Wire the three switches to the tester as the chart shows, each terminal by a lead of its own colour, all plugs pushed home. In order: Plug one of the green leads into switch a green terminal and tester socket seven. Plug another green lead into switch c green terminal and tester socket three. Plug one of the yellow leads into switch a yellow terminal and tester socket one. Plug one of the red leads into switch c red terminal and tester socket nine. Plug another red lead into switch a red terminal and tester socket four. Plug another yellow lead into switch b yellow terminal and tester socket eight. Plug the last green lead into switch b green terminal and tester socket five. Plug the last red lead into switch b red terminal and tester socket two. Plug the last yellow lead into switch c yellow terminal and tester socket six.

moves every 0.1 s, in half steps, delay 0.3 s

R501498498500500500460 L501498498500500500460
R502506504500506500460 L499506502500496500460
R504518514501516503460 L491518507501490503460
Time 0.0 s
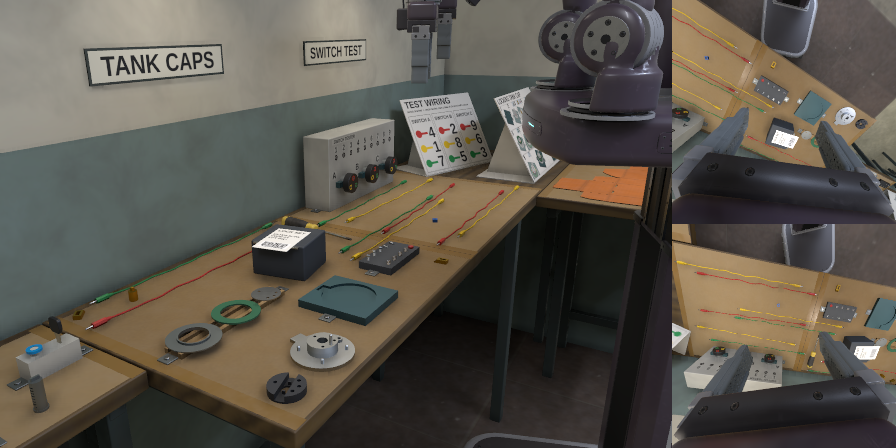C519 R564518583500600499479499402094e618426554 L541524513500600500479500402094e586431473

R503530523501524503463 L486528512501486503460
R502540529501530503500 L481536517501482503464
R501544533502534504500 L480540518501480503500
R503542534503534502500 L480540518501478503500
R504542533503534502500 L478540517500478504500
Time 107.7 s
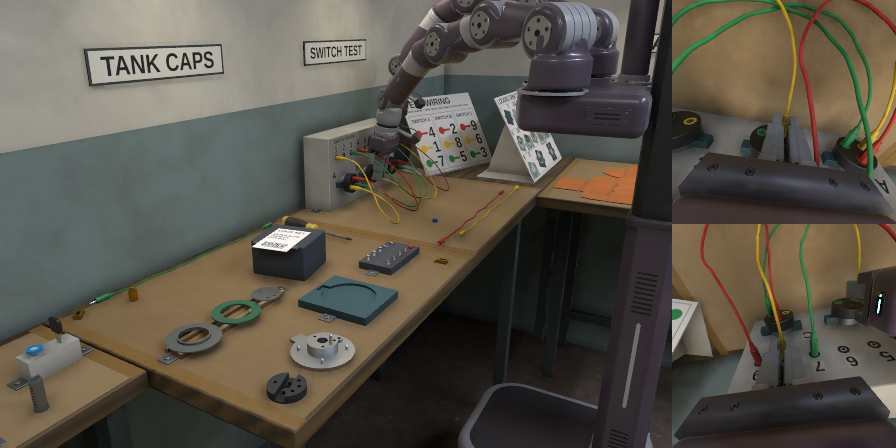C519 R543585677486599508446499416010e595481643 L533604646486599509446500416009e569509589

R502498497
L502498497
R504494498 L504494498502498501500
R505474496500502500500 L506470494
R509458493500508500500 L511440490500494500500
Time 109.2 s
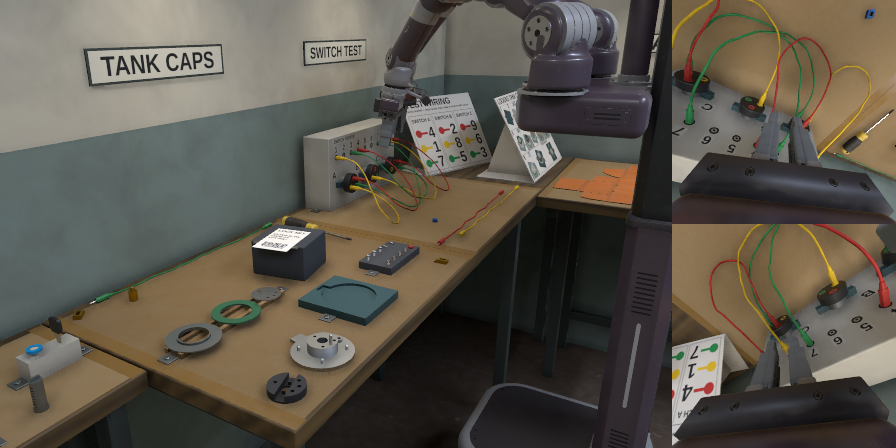C519 R548576668491599514413499452018e596468635 L536576629483598505478501402018e571473581

R513502447500536500500 L481498405497474501500
R513500447500538500500 L481500405498474499500
R511500446500538500500 L481500405500474500500
R512502444500536500500 L481500403499474502500
R513500447500536500500 L481500403497474501500
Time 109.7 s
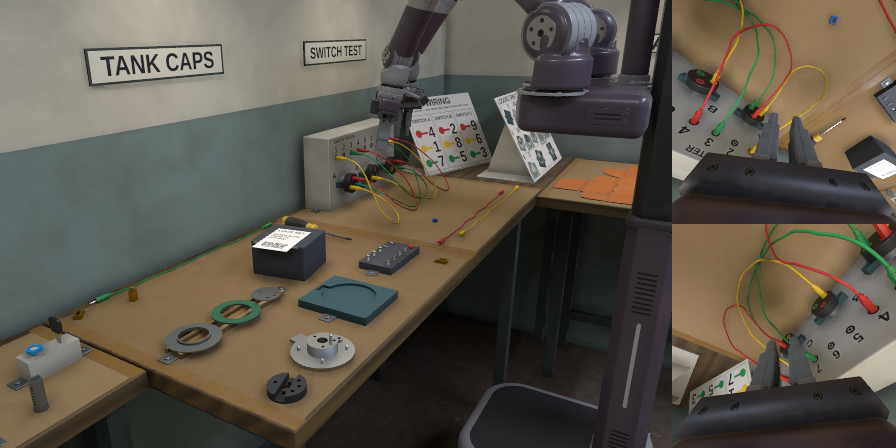C519 R551576655497598517401500485018e594465627 L530575604483599500502501400018e567464570

R513500447498536499500 L481500405498474499500
R513502447499536502500 L482500408498474499500
R513502447499536502500 L480500407499474502500
R513500447500536500500 L483500406499472502500
R513500450500534500500 L483498411498474499500
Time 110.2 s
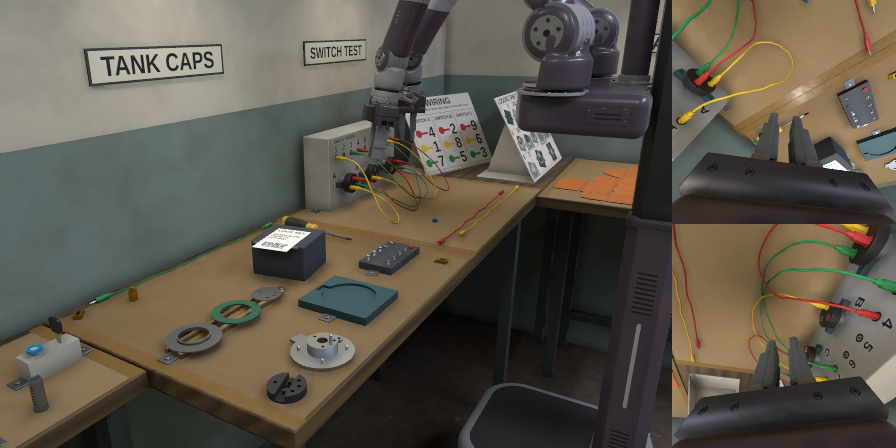C519 R554577640503598517402500520018e592463618 L524575579484599496527501404018e562459557

R511500458498528499500 L486498425498480499500
R508500470498522499500 L490500446499484502500
R505500484 L494500471
R505500496499502502500
hold
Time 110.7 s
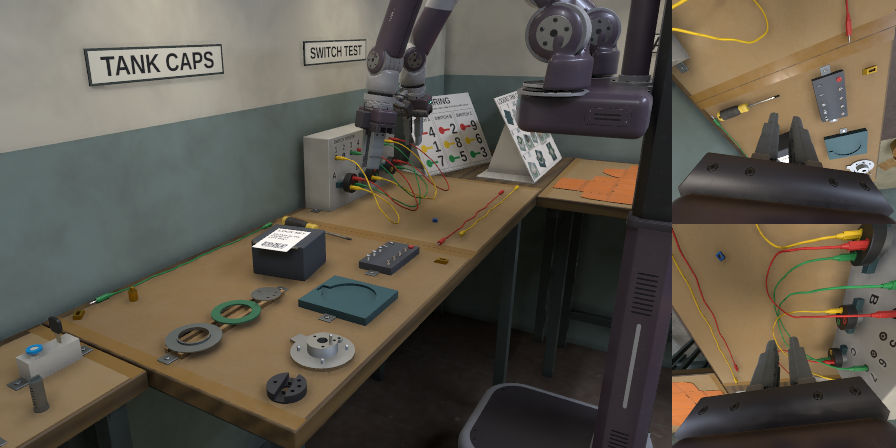C519 R556577627509598516412500547018e591462611 L520576557485599493546501411018e557457545

R503498502500500500500
L503498499
hold
L503498499
hold
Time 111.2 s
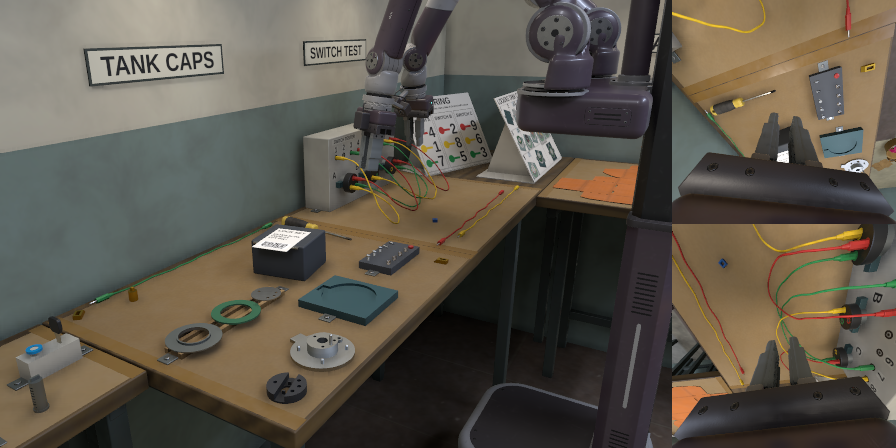C519 R557577627509598515413500548018e591462611 L519576556484598492547501412018e557457545

L503498502
R503498502 L505498503
hold
hold
hold
B501502500
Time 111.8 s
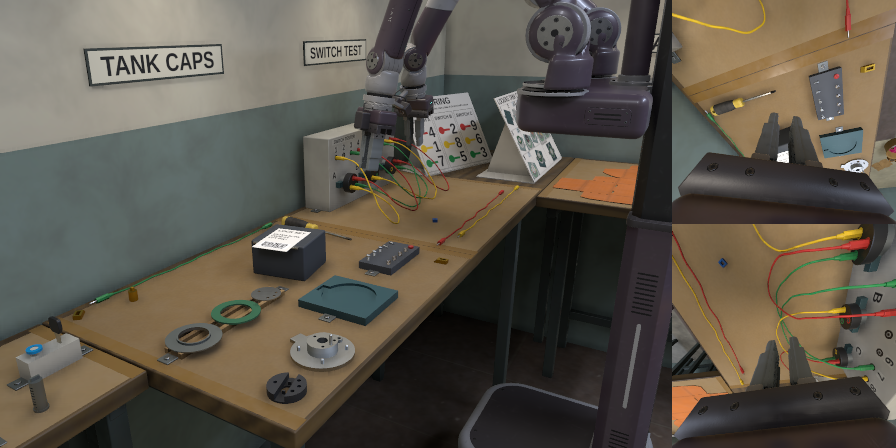C519 R557577627509598515412500548018e591462611 L519576556484598492547501412018e558457545

B505508502
B512518504
B518527505
B522535506
B526542508
L499498497 B530547510
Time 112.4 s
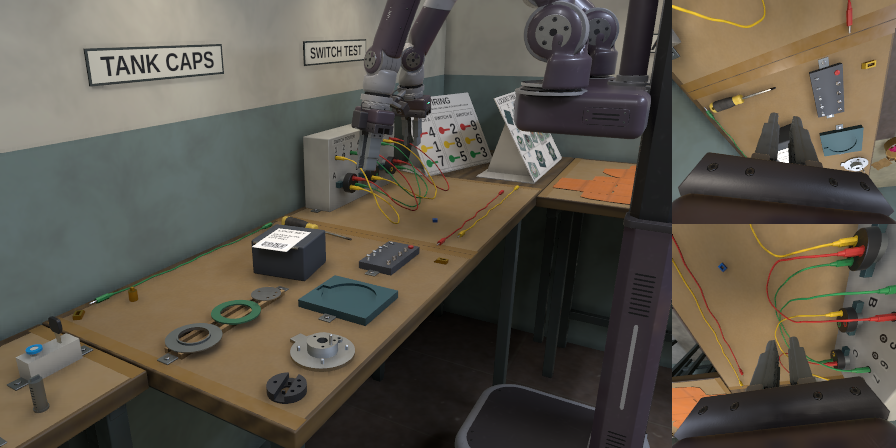C519 R551577624508599515412500548018e583462607 L515575553484598492548501412018e550458541

B533551511
B535554511
B535555510
B534554510
B533552511
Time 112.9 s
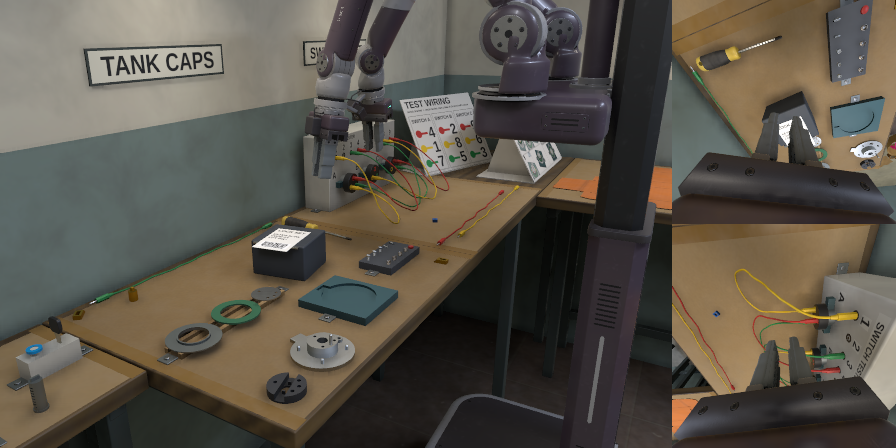C519 R521577608508598516410500545018e552462591 L486575536485598492551501414018e521457524

B531548510
B528543508
B523536507
B518528506
B513520504
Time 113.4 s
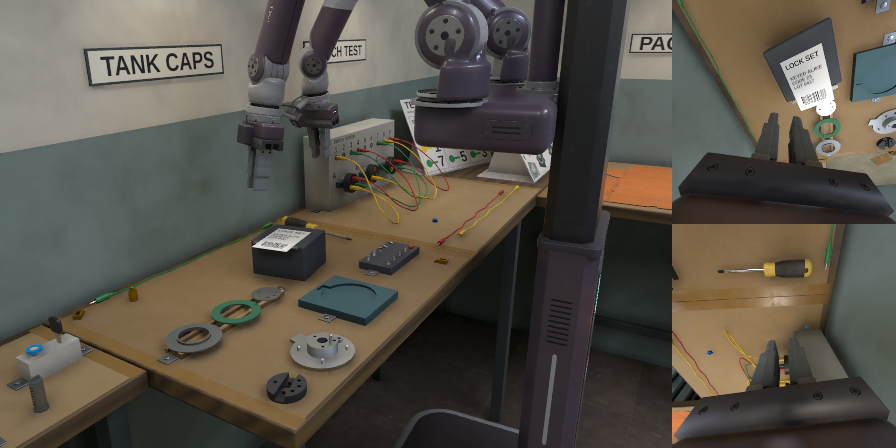C519 R487577588507598516409500541018e521462574 L456576514485599491554501416018e493457505

B507511502
hold
hold
hold
hold
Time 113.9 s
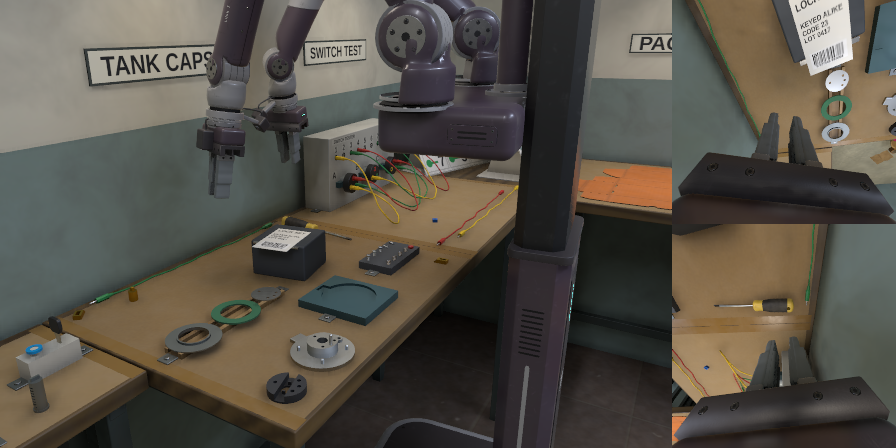C519 R474577580507598516408500540018e510462568 L443576506485599491556501417018e483457499

hold
hold
hold
hold
R487522502500508500500 L485506494500494500500
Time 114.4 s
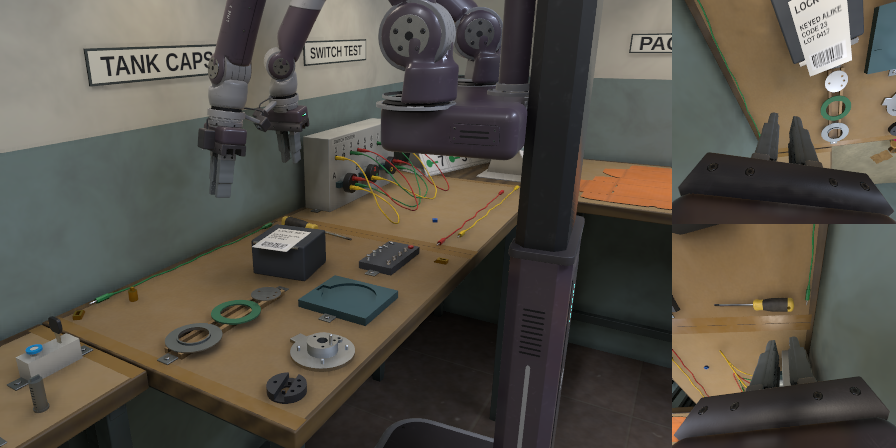C519 R474577580507598516408500540018e510462568 L444576506485598491556501417018e483457499

R471546502501514503500 L464516486498490499500
R459560503505516512500 L452524483498488499500
R456566504509516519500 L452528483500488500500
R462568505511514520500 L459530483499490502500
R471570506509510519500 L465532484499492502500
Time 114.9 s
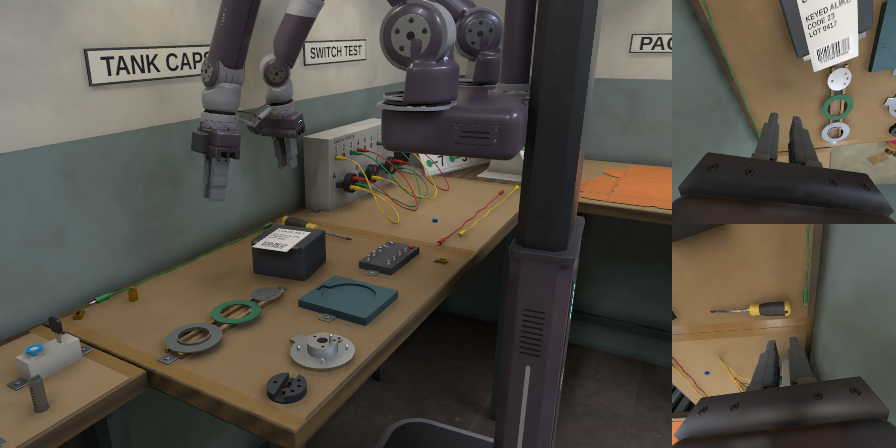C519 R470584581507598516411498546018e506471568 L439578504487599490560500420018e478462498

R480564507 L472532488
R487552506501502505500 L482528492501498503500
R495530504 L490514497
R502508501 L498502499
hold
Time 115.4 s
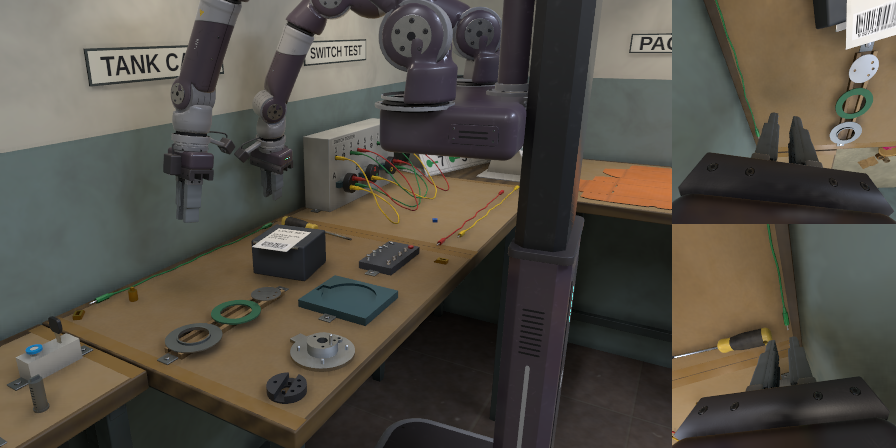C519 R461603582496597523417484553018e500488567 L428588500488599488566499424018e470472496

hold
R489524503494498506497
R479548504489498510500
R484554504490500508500
R491546504
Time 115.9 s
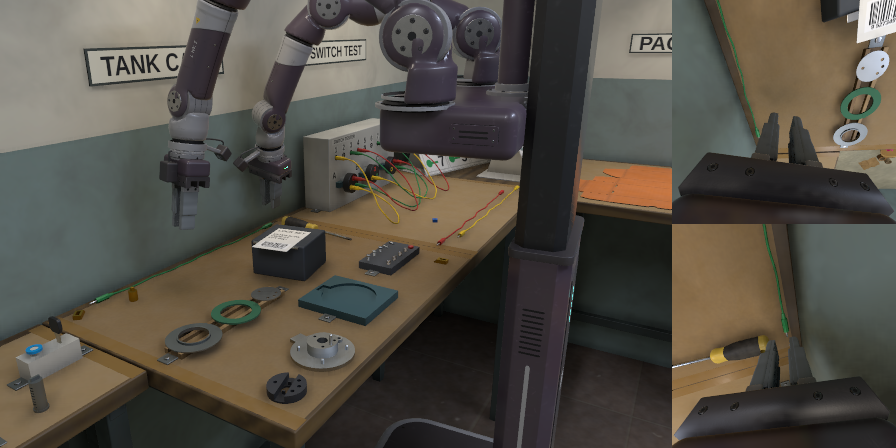C519 R460606582494597523417482554018e500491568 L427589500487598489566500425018e470473496

R499534502498498503500
R503520499
R503514499
R502510501
R502504501
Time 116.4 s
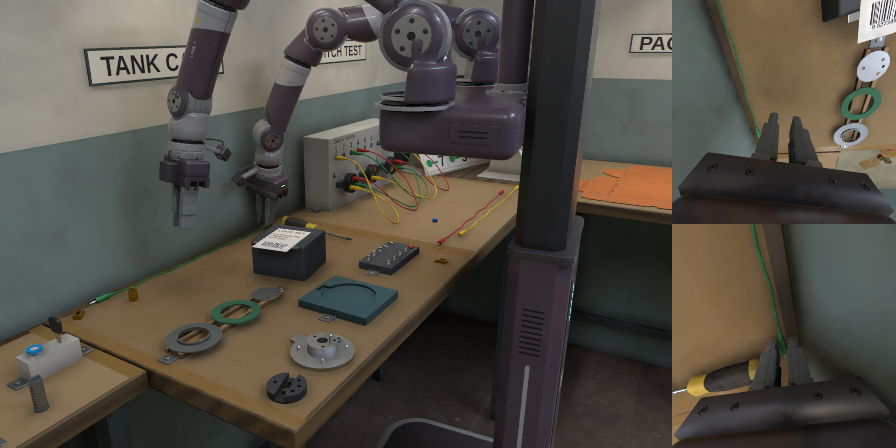C519 R457619583490598518418482554015e499502570 L427589500487598489566500425018e470473496

hold
hold
R502498501
hold
R505498499498500496500
R509498496495500492500
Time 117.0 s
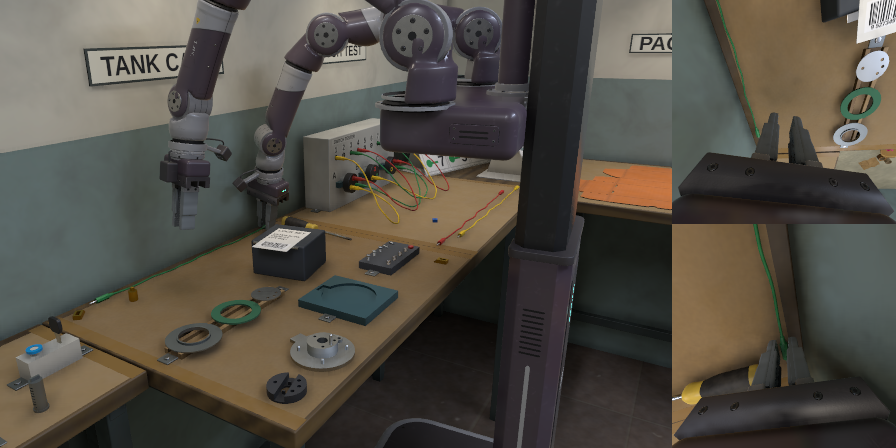C519 R457620583489598517418482554015e499503570 L427589500487598489566500425018e470473496

R509498496494500490500
R509500496493500489500
R509502496493500489500
R510500494494500490500
R509498496497500489500
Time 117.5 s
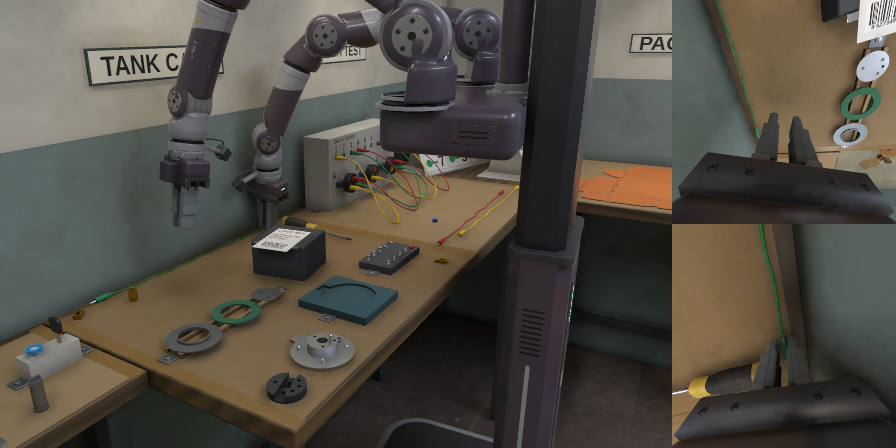C519 R458620582497599513417490554015e499504571 L427589500487598489566500425018e470473496

R508498498500500488500
R506498497504500489500
R503498499509500493500
R503500499506500497500
R502502501
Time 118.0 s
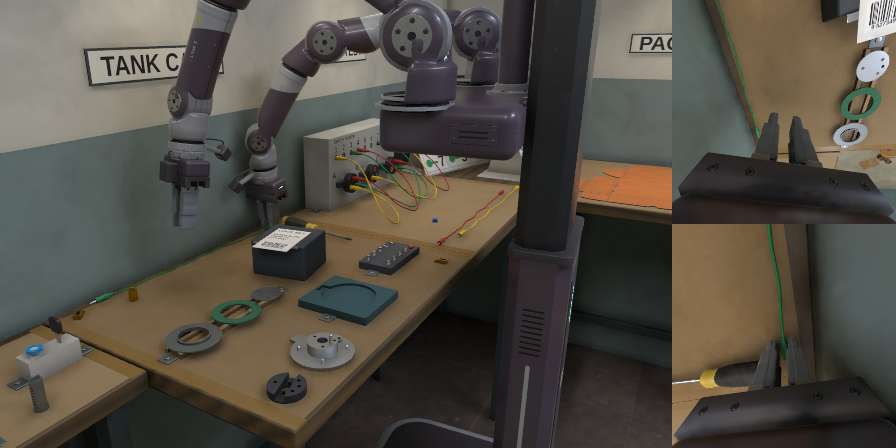C519 R460620581508599512416500554015e498507570 L427589500487598489566500425018e470473496

hold
hold
hold
R503502502502500501485
hold
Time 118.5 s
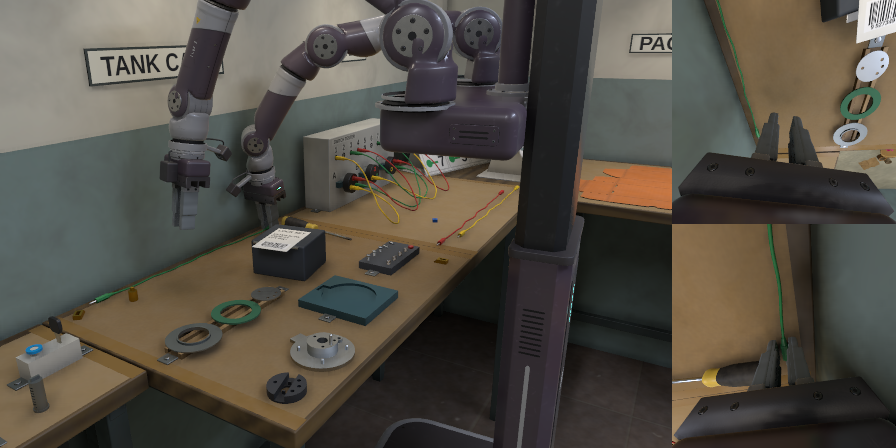C519 R460621581509599514416500554015e498509569 L427589500487598489566500425018e470473496

hold
R503502502500500500500
R503486502
R504460500
R509434493
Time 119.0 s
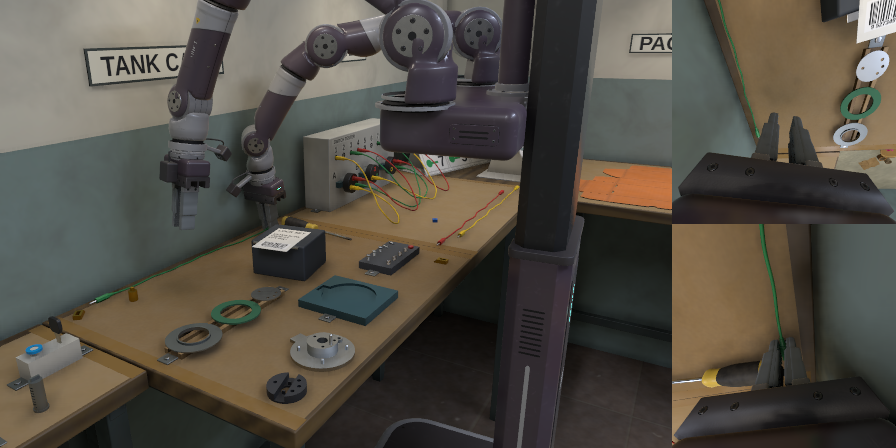C519 R460621581509599515416500554010e498509569 L427589500487598489566500425018e470473496

R518420485
R529412478
R541412471 L503498502
R554418467 L503498506
R564426470 L507500511
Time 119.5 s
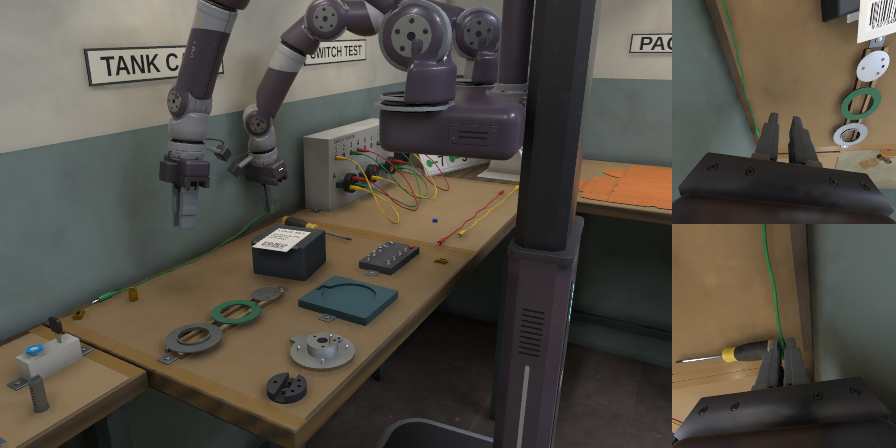C519 R463603578508599515416498554010e500489567 L427589500487598489566500425018e470473496

R573438475 L509500517
R581450481 L510500522500502500500
R586458488 L513504529
R587466498 L515508534
R586474511 L516512540500502500500
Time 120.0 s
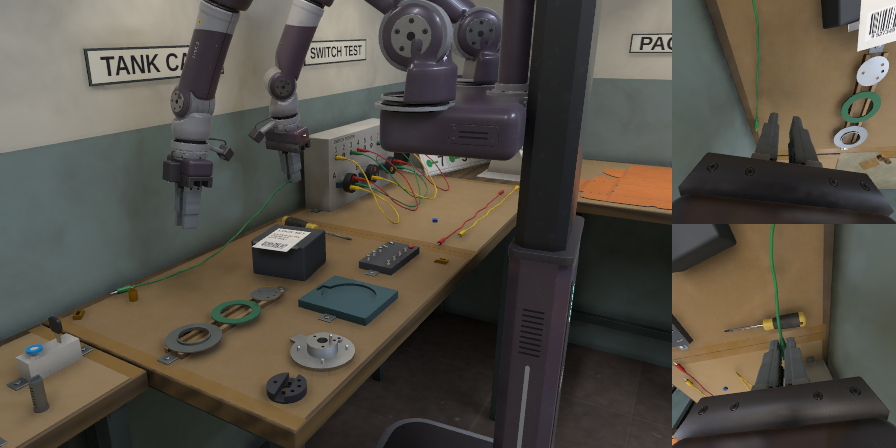C519 R480585571508598515416499554010e509466562 L428590503487598489565500424018e471473498

R583480525 L517514545
R579488535 L520518549499502502500
R576492540e518480532 L522520550e508512518
R574492544e524484535 L522522550500502500500e506522534
R571494542 L520526549
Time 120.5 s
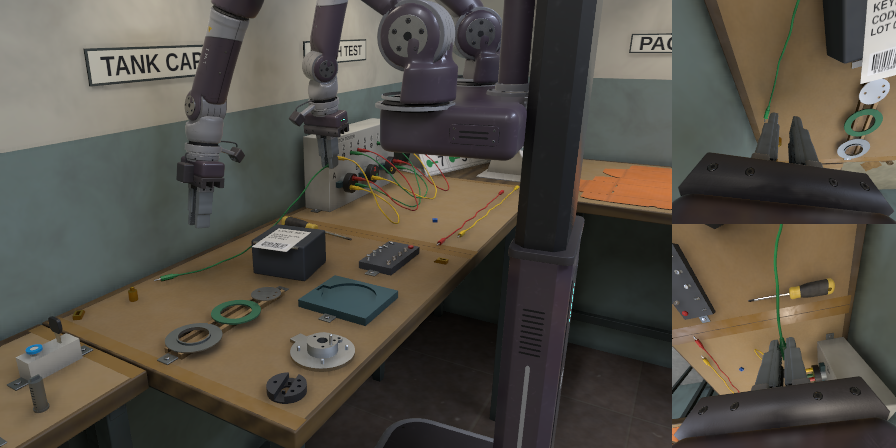C519 R502578575508599515416499554010e519454565 L432594514487598488564500423018e473477506

R564496538 L518532541502502501500
R553496532 L512534530502502501500
R537500520 L508530518
hold
hold
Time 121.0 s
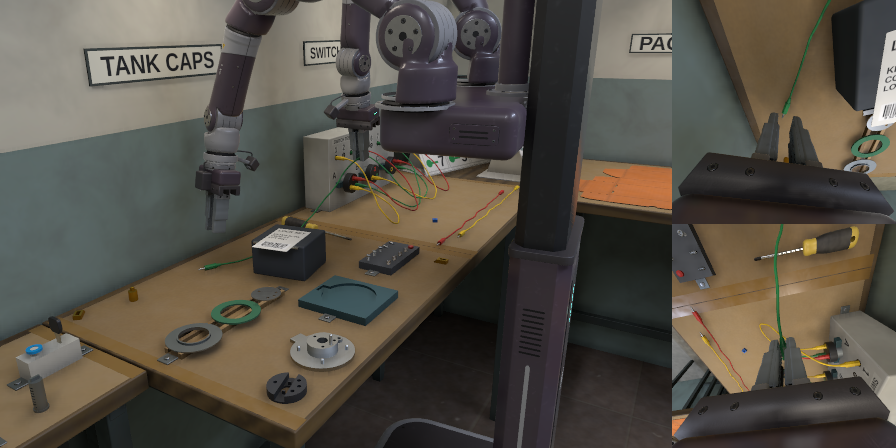C519 R520577586509599515416499554010e528451574 L437602527486598488563499422018e474485515

R501498498 L501498498
hold
hold
L510524492500510500500
L516550484501518498500
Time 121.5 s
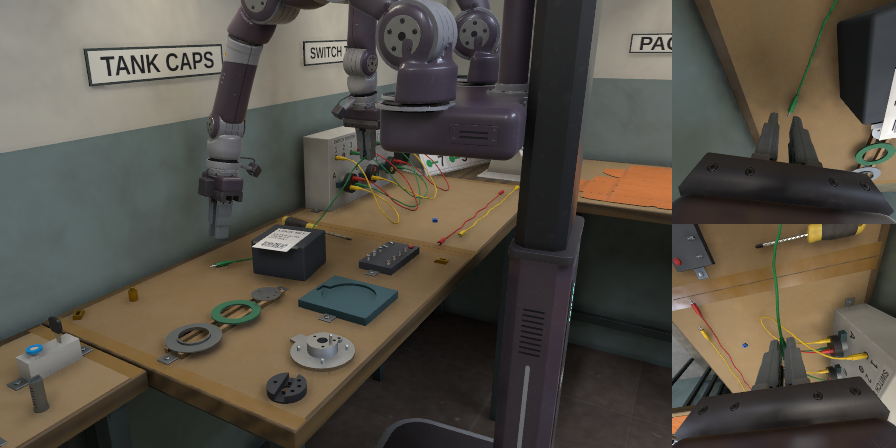C519 R522577586509598515416499554010e529451574 L437604528486598489563500422018e474487516

L515554486503514499500
L511548490502508501500
L506534494
L504522498500502500500
L503514499
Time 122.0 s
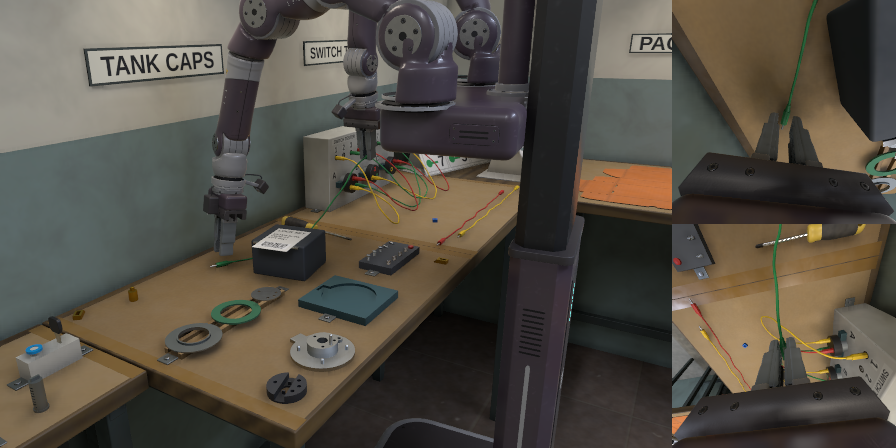C519 R522577586509598515416499554010e529451574 L440615525486599491555500416018e473495515

L500508500
L502504501
hold
hold
hold
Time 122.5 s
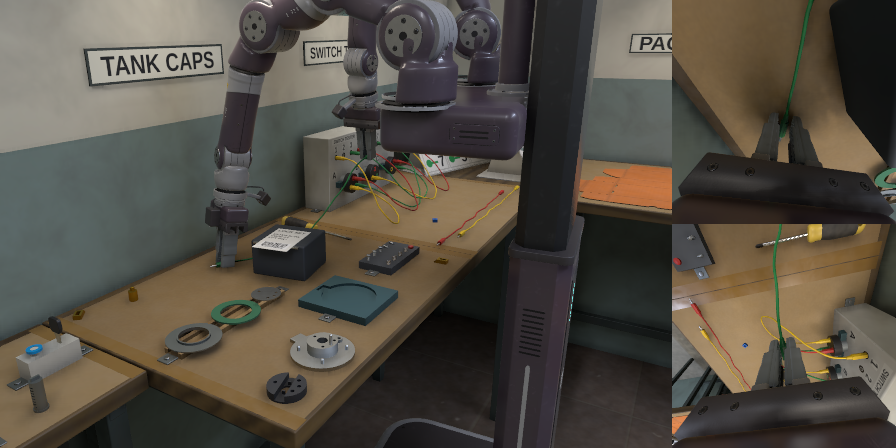C519 R522577586509598515416499554010e529451574 L440619525486599491554500416018e473499515

L501502498500500500482
hold
hold
L503502499
R501498498500498500500 L503486499
R500498500500496500500 L503458499499502502500
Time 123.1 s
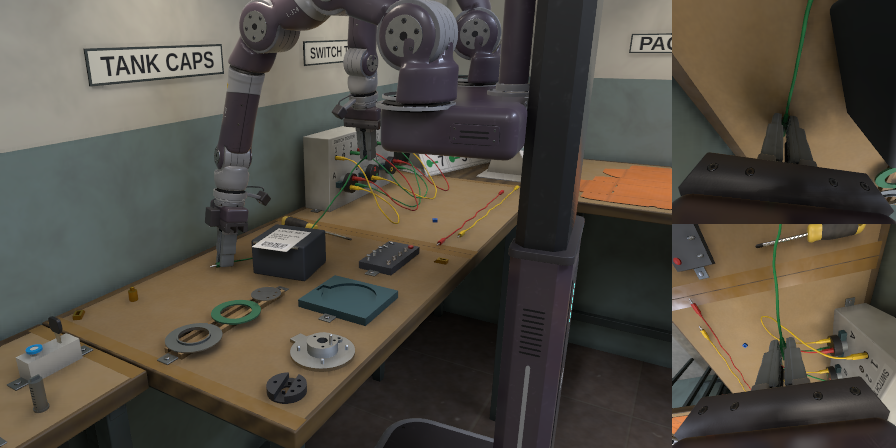C519 R522577587509598515416499554010e529451575 L440619525486599491554500416009e473499515

R502498501500488500500 L502432501499506502500
R504498500500476500500 L503416499500510500500
R498498499500468500500 L504412500501514498500
R488500497500466500500 L507420504499518497500
R473500498500466500500 L507426511498518499500
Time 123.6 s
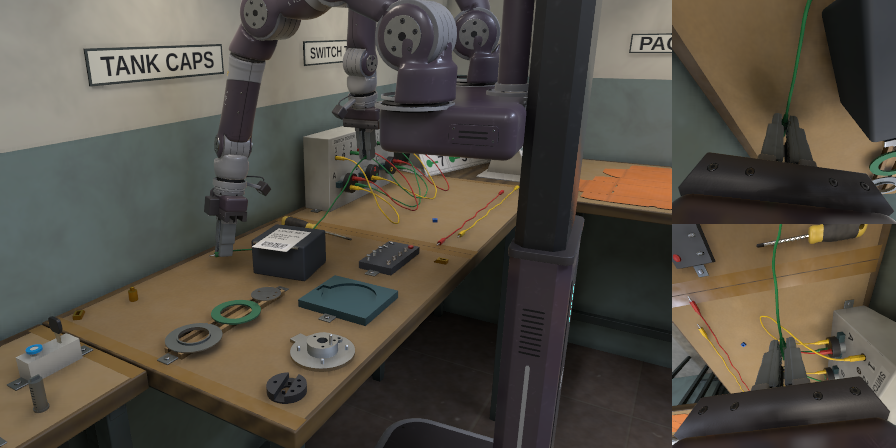C519 R521577587508598515412500548010e530451574 L440609525484598491551500414009e475487514

R462500498500464500500 L510430518498518499500
R451500497500464500500 L515432523498516499500
R442498496500466500500 L519432527500516500500
R444498497500470500500 L520440526501516498500
R451498497499474502500 L516454524501512498500
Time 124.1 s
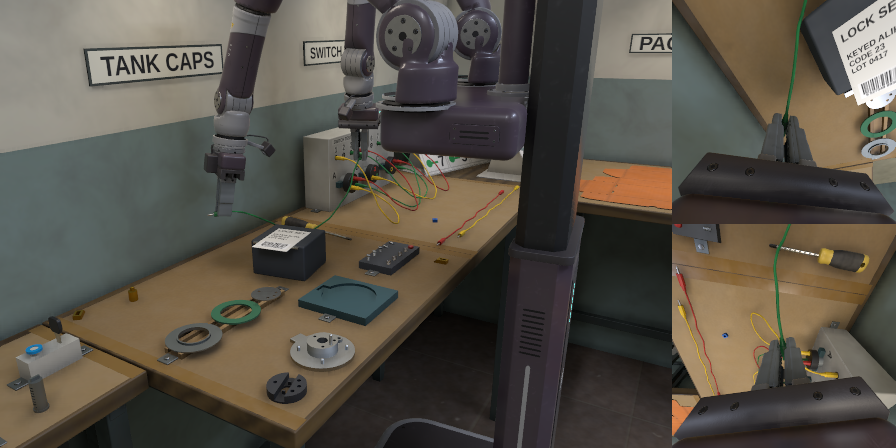C519 R514577586503598517401500516010e526452573 L442588528484598494536500407009e481469513

R467498497499484502500 L512470514500508500500
R488498497501494503500 L506486506500504500500
hold
R503498499500500500500 L503498499
hold
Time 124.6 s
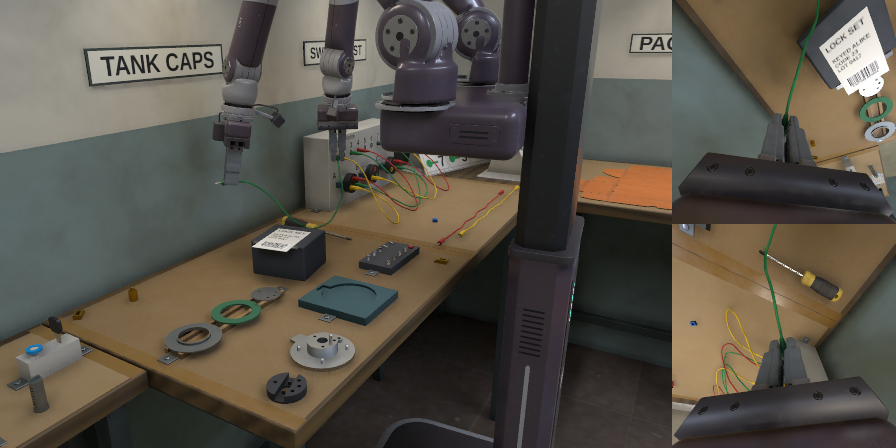C519 R502577586499599517400500494010e521453572 L445576534483598496526500403009e486460513

hold
hold
hold
hold
L501498498
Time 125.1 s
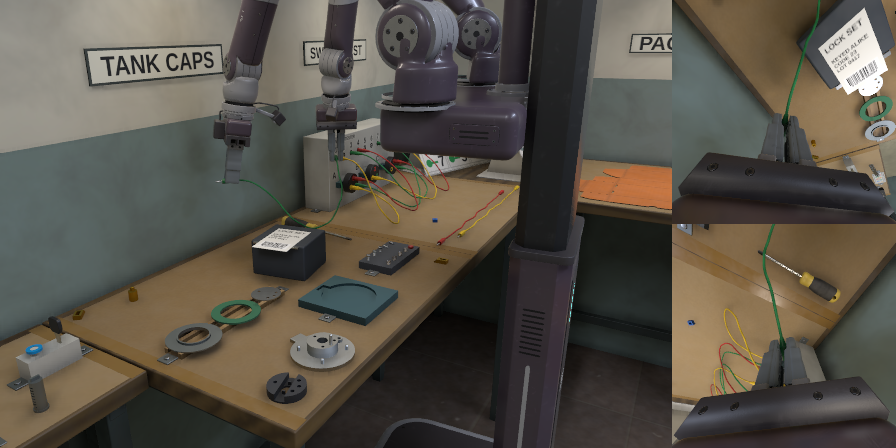C519 R502577586499599517400500493010e521453572 L445576534483599496526500403009e486460513

hold
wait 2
B499497499
B496490494
B491479488
B487469483
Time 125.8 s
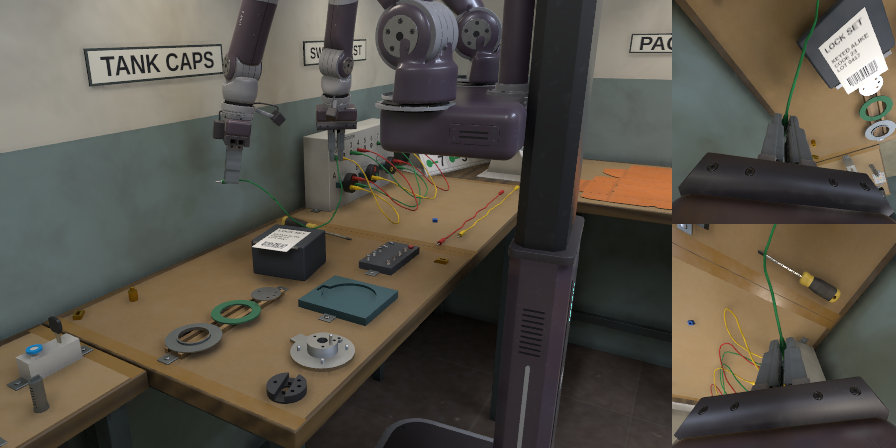C519 R502577586499599517400500494010e521453573 L445576534483599496526500403009e486460514

B483459478
B479452473
L504498500 B477446470
B476443468
B475442467
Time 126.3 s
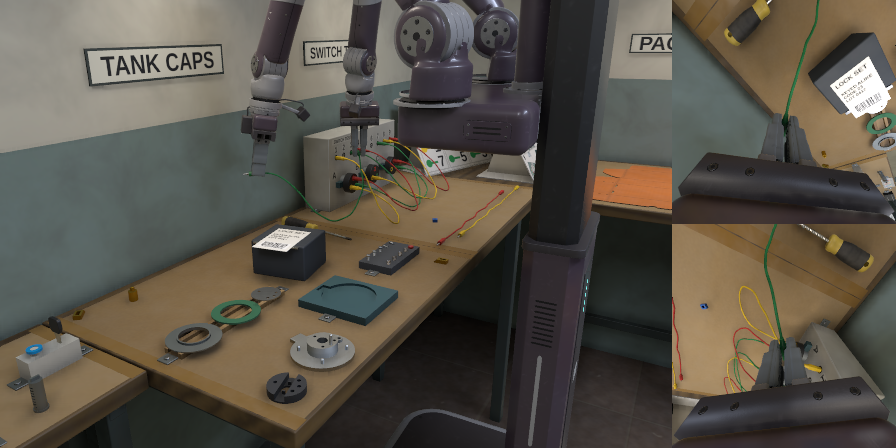C519 R523577603500599517400500501010e542452589 L463576556483599497518500402009e503460533

B475443468
B476447470
B478451472
B482458476
B486466481
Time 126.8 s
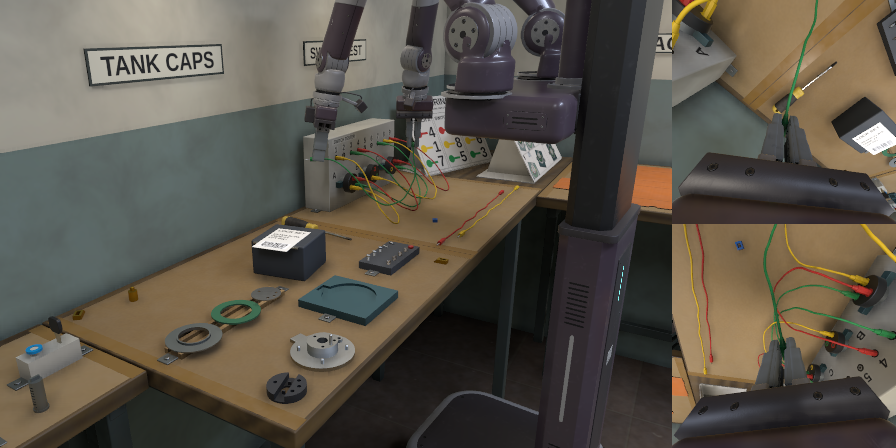C519 R563577629502599517401500513010e578452612 L497576589483598499506500400009e532460561

B490476487
B495487493
hold
hold
hold
